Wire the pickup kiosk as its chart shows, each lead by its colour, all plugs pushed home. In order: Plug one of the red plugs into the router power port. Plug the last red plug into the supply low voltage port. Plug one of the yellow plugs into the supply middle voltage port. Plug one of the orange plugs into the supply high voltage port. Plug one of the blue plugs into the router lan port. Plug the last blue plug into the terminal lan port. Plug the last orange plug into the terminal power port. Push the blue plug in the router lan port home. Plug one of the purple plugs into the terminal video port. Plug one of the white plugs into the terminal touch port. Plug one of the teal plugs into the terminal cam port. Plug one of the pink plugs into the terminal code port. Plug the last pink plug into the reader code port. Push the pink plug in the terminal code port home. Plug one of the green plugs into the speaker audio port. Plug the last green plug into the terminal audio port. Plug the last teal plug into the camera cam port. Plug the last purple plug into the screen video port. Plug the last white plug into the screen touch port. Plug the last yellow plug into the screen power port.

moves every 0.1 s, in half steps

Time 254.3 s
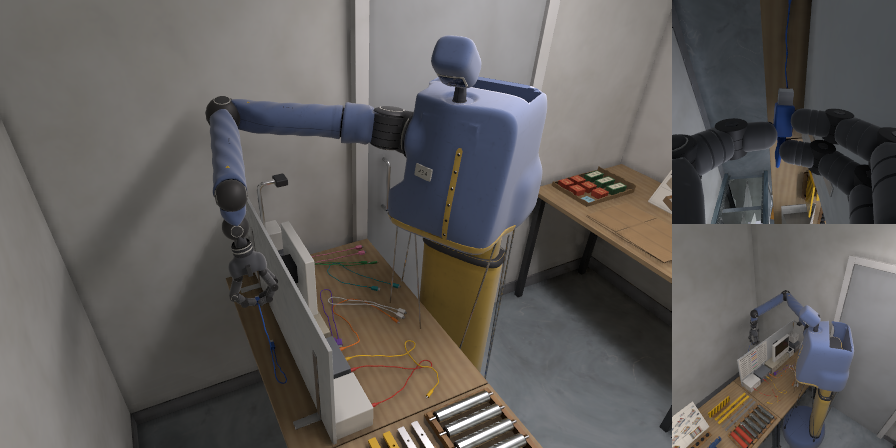C534 R435760526516598486594490533006t500483659i515515659m485507660e405651643

R533388446483500492500e505468507
R533388446483498492500e503474508
R530390446481498491500e505476507
R530390446481500491500
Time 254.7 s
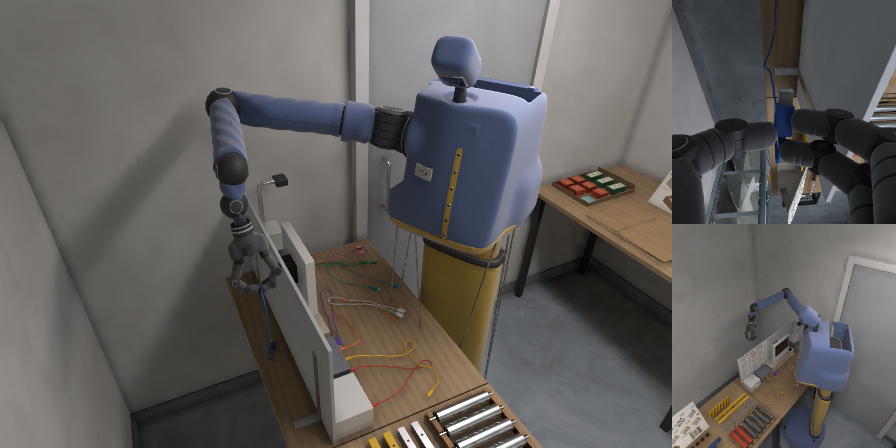C534 R442734512521594472593489535006t500482659i515515659m485507660e406644644

R532390448481500491500
R530390449481500491500
R530388449481500491500e504482501
R529388451481500491500e506476503
